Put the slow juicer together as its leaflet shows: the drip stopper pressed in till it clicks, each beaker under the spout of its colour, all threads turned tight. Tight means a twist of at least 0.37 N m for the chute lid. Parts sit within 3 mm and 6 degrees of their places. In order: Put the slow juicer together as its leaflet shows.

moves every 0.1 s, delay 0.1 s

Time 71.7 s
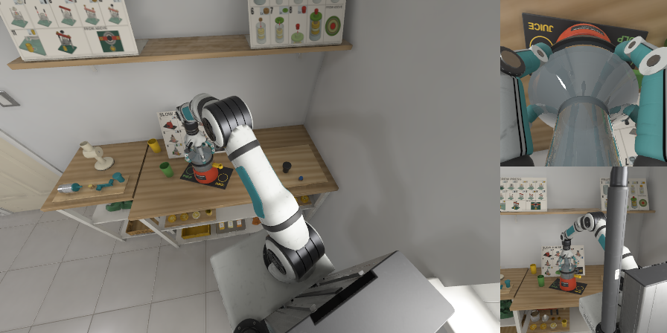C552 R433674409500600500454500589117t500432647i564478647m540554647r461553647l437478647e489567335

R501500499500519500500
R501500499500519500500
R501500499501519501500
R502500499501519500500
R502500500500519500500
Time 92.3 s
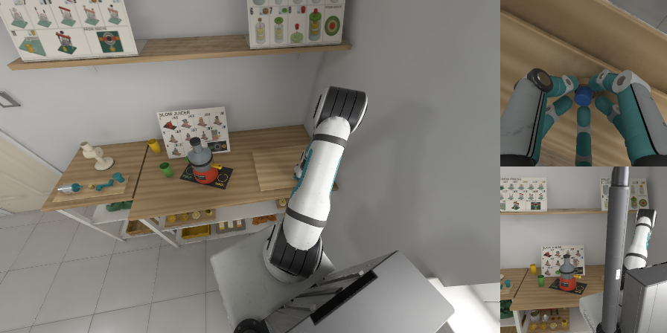C552 R577716399509597524406501534031t500476646i523493647m513519647r487519647l478493646e555563342

Rt500508500i492503500m495493500r505493500l507503500
Rt500510500i490503500m494491500r506491500l510503500
Rt500506501i495502500m497495500r503495500l506502500
Rt500501499i497501498m499497498r501498498l502501498
Rt500507495i489503493m493490493r507491493l510503493
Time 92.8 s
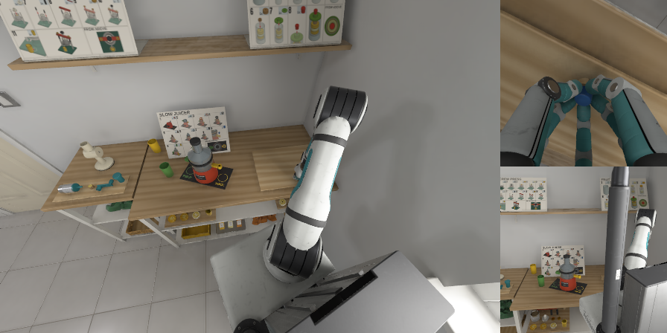C552 R577715399509597524406501534017t500483648i517495648m510514648r490514648l484495648e555563342

Rt500513491i482506488m488484487r511484487l518506488
Rt500516490i478507485m486481484r514481485l521507486
Rr513482486
Rm486481485
Rl519507488
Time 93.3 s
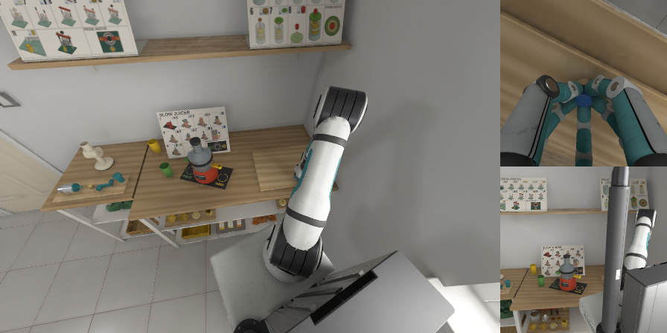C552 R577716398509597524406501534014t500485646i515495646m509513647r492512646l486495646e555563342

hold
R500497500
R500489500
R498480500500499500500
R485475500500495500500
R470473500500490500500
R456476500499486500500
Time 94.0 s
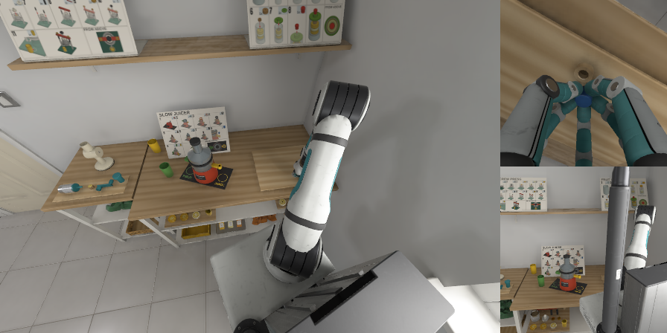C552 R573707399508597524404501529014t500485646i515495646m509513647r492512646l486495646e552558338

R447480501498483500500
R443482502499482501500
R442483502499481501500
R443483502499481501500
R443483501498481501500
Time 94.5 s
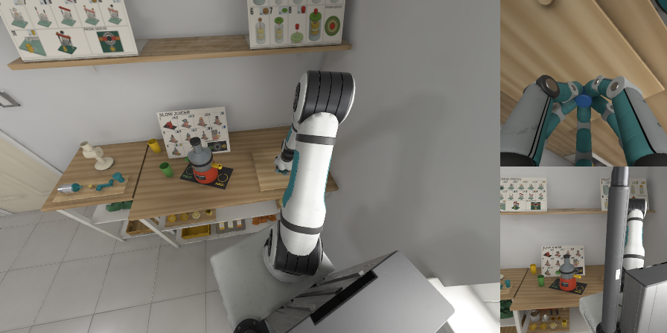C552 R543697400500597523400501496014t500485646i515495646m509513647r492512646l486495646e538550331

R443483502498481501500
R443483503499481501500
R443483502499482501500
R443482502499482501500i479508487r512482487l519506488
R443483502499481501500
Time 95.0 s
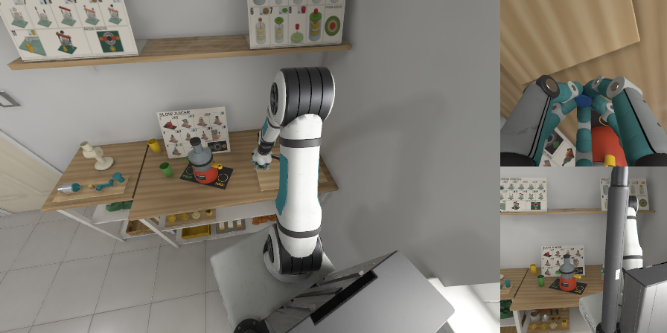C552 R512688401493598520407501462014t500485646i515495646m509513647r492512646l486495646e526546326

R443483502498481500500
R443483503498481500500
R443483503499481500500
R443483502499482500500
R445484502499482500500
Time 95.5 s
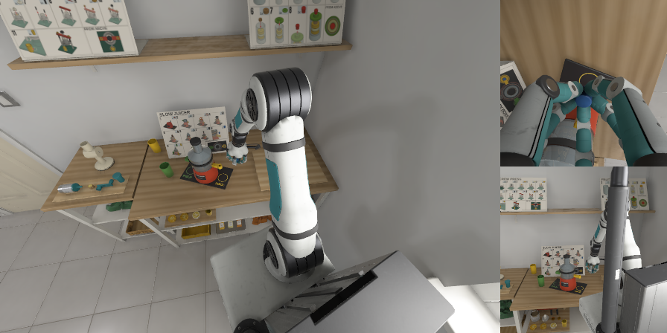C552 R480679402488598513427501432014t500485646i515495646m509513647r491512646l486495646e515546324

R451489502500484500500
R460496501500487500500
R477507500500492501500
R492514500500497501500
R500510500
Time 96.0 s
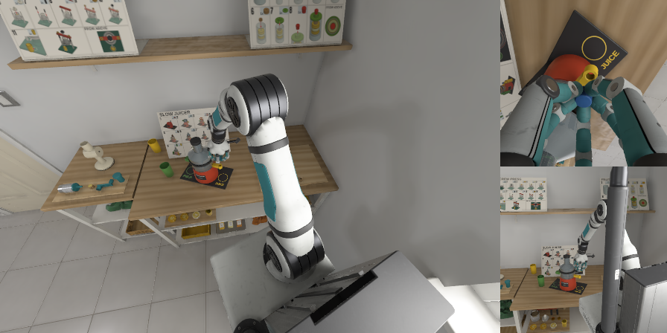C552 R459678402486599510445501417014t500485646i515495646m509513647r491512646l486495646e506550326

R502503500
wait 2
Ri479507486m486480484l518506489
hold
R502499500
R503499500
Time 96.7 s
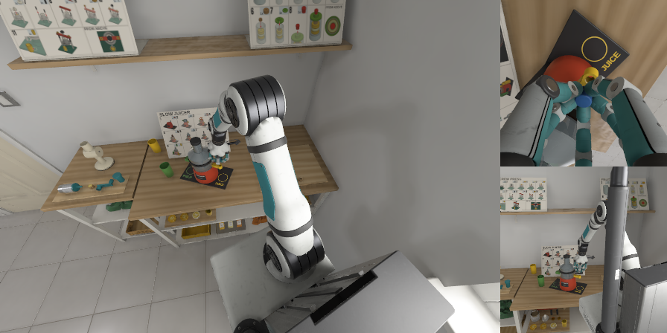C552 R459679402486599510445500417014t500485646i515495646m509513646r491512646l485495646e505552328

hold
hold
hold
R501500499500499500500
R500501499500498500500
R500502500
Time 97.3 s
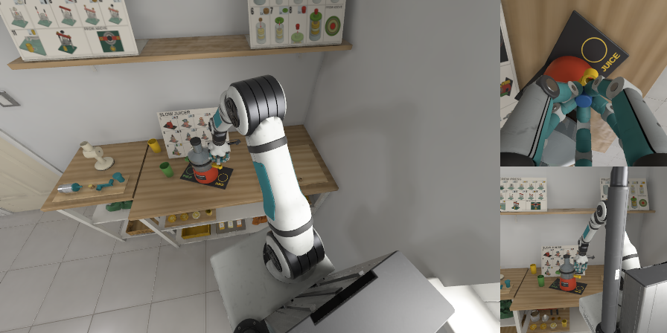C552 R459680402486599510445500416014t500485646i515495646m509513646r491512646l485495646e505552328

R501503500
R501504500
R501504499
R501504499
R501504499
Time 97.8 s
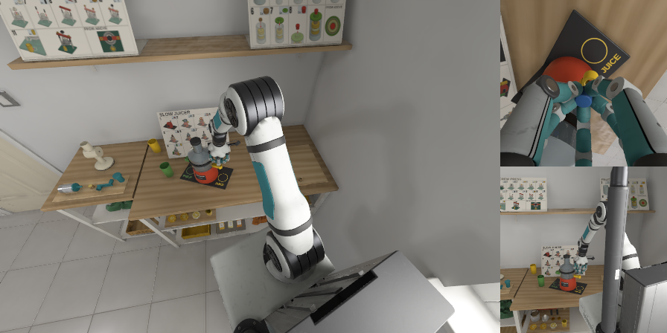C552 R459682402486599509446500416014t500485646i515495646m509513646r491512646l485495646e504553329

R501504500
R501504500
R502504499t500516490m487480484r513483487l518507489
R502504499
R501504500
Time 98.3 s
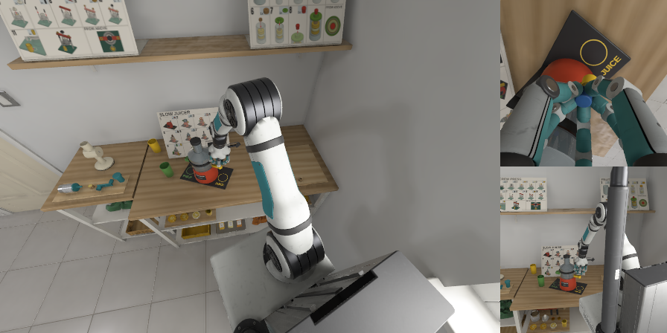C552 R459685402486599509446500416014t500485646i515495646m509513646r491512646l485495646e504554330

R501504500
R501506500
R501508499
R501498499
hold
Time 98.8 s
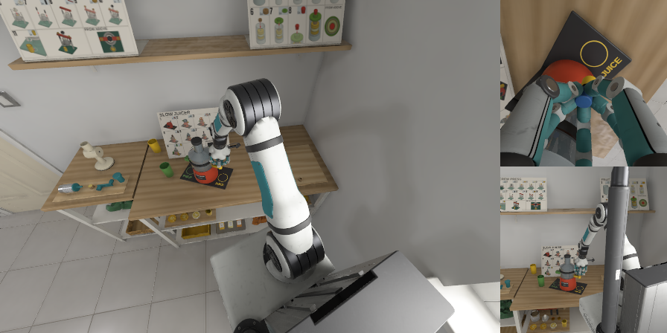C552 R459686403486598510446501416014t500485646i515495646m509513646r491512646l485496646e503555331

hold
R501500500
hold
hold
R501497499
R501494499
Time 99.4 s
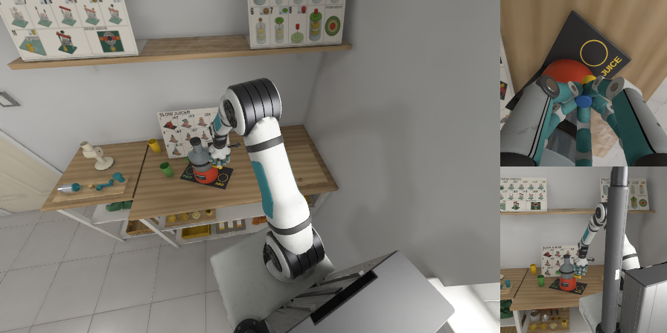C552 R459685403486599510446500416014t500485646i515495646m509513646r491512646l485495646e503554331

hold
hold
hold
hold
R501500500501499500500
R501501500
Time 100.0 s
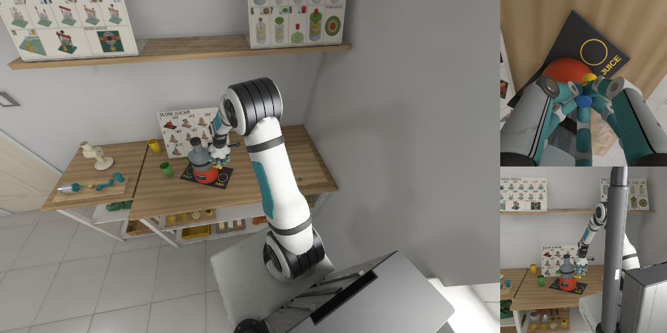C552 R459684403486599510446501416014t500485646i515495646m509513646r491512646l485495646e504554330

R501502500
R501503500
R501504500
R502505500
R502507499
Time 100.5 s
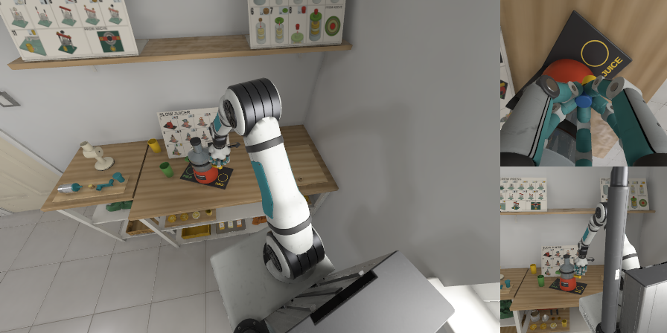C552 R459685403486598510447501415014t500485646i515495646m509513646r491512646l485496646e503554331

R501499499
Rm486480484l517506490
hold
hold
hold
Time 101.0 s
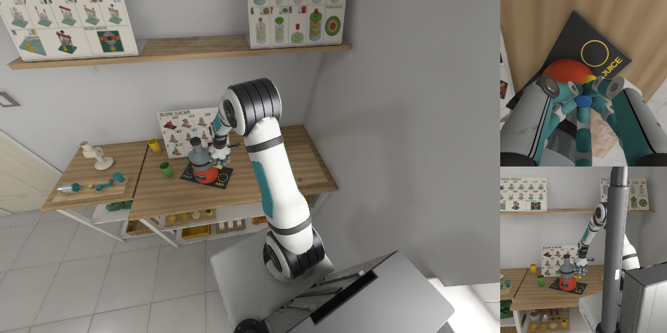C552 R459685403486598510447501415014t500485646i515495646m508513646r491512646l485495646e503554330

hold
R501497499
R501494499
hold
R502497500
hold
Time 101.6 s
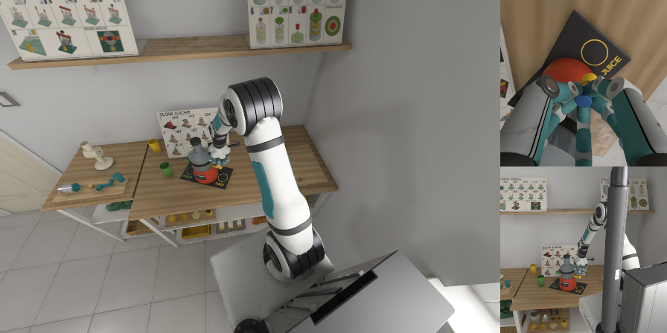C552 R459684403486598510447501415014t500485646i515495646m508513646r491512646l485495646e504553330

R501499500
hold
R501500500
R501501500500500501500
R501503500
R501504500
R501504500
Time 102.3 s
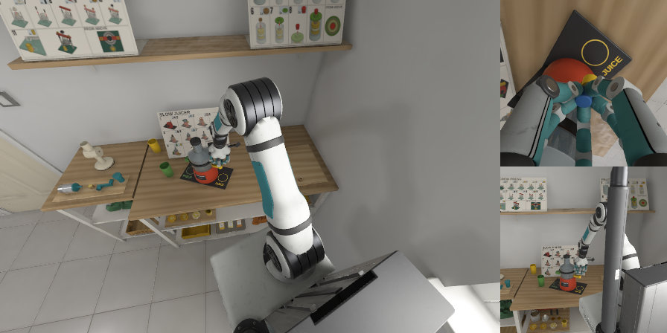C552 R459685403485598510447501415014t500485646i515495646m508513646r491512646l485495646e504554330

R501505499
R501499500
hold
hold
hold
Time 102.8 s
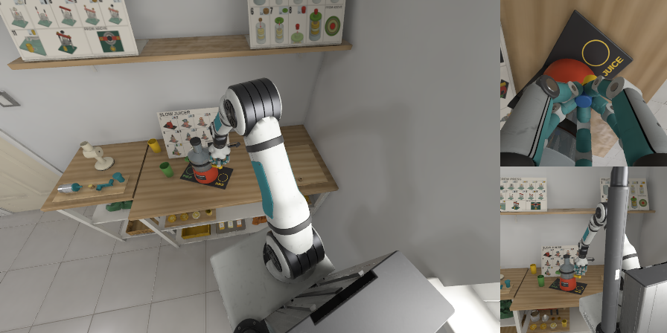C552 R459685403485598510447501415014t500485646i515495646m508513646r491512646l485495646e503554331

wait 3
R502500499
R502502499
hold
R501502499
hold
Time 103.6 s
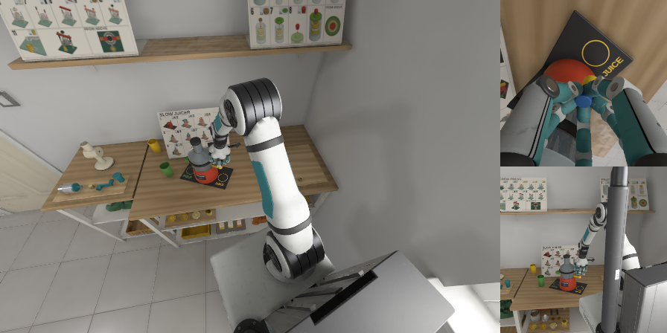C552 R459685403485598510447501415014t500485646i515496646m508513646r491512646l485495646e503554331

hold
R502501499
hold
R502500499
R502499498
hold
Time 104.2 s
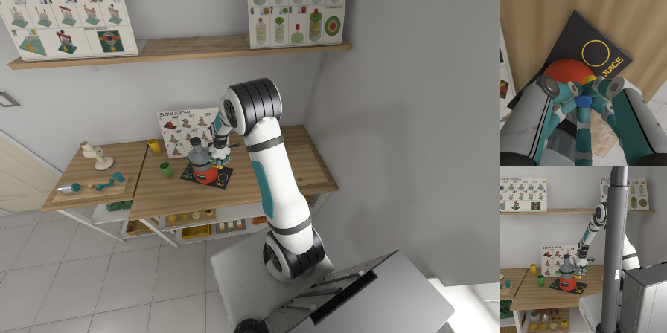C552 R459685403485598510447501415014t500485646i515495646m508513646r491512646l485495646e504554331

R500499499
R499498500
R500499500
R501501500
R501503500
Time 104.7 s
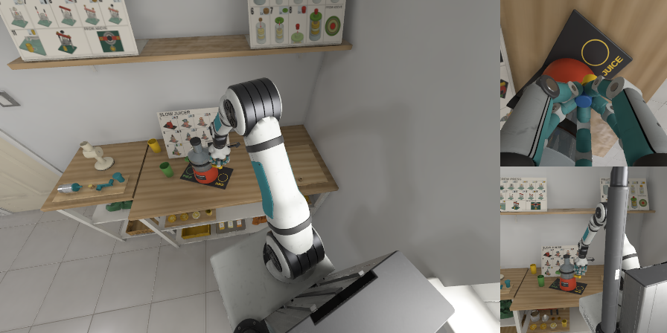C552 R459685403485598510447501415014t500485646i515495646m508513646r491512646l485495646e503554330

R501503500
hold
hold
R501501500
R501501501i480507487m487479483r514483487
hold
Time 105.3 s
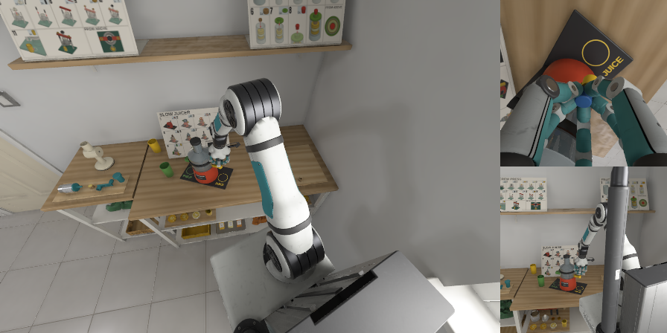C552 R458685403485598510447501415014t500485646i515496646m508513646r491512646l485495646e503554331

R503500500
hold
hold
R503499499
R503500498
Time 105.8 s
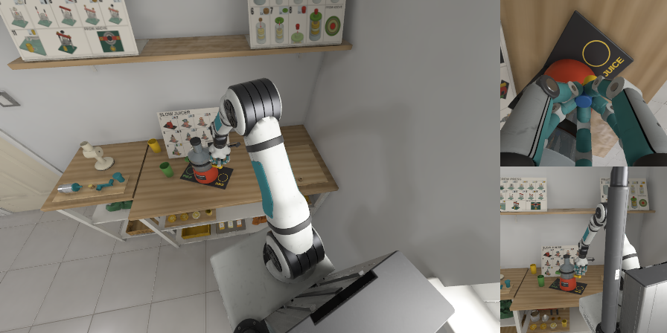C552 R459685404485598510447501415014t500485646i515496646m508513646r491512646l485495646e503554331

R502501499
R502502499
R501502500
R501502499
R501501498
R502500498
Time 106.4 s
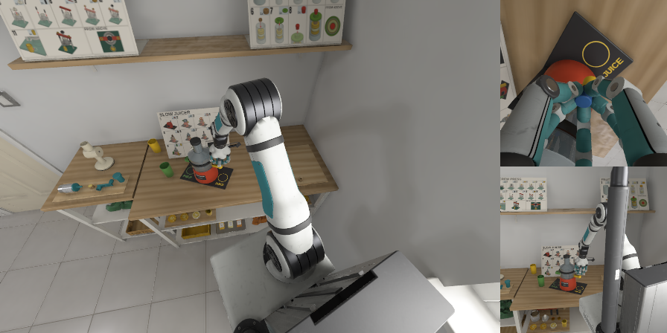C552 R459685404485598510447501415014t500485646i515495646m508513646r491512646l485495646e504554331

R501501498
R501500497
R501499497
R501500498
R500499498
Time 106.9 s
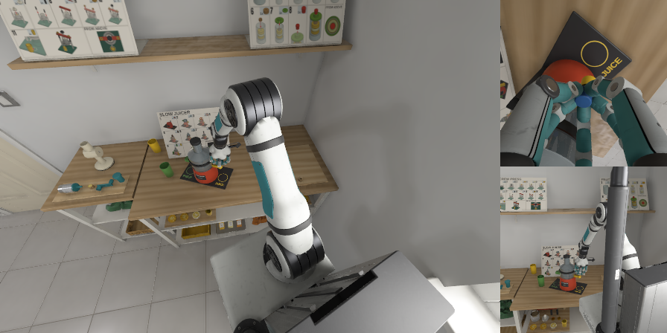C552 R459685403485598510447501415014t500485646i515495646m509513646r491512646l485495646e504554330

R499498499
R499500500
R501502500
R501502500
R501503500
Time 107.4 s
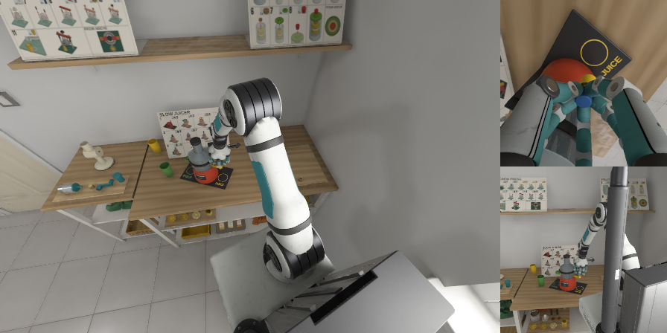C552 R459686402485598510447501415014t500485646i515496646m509513646r491512646l485495646e503554330

hold
R501502500
R501503500
R501503500499500500500
R501501500
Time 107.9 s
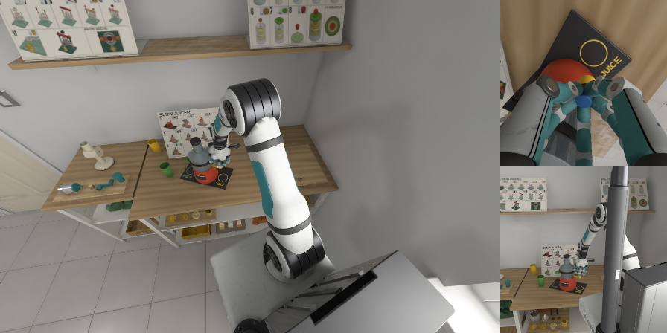C552 R459687402485598510447501415014t500485646i515496646m509513646r491513646l485495646e503555331

R501500499
R501501499500500500500
hold
R501502500
R501502500499500500500
R501503499499500499500
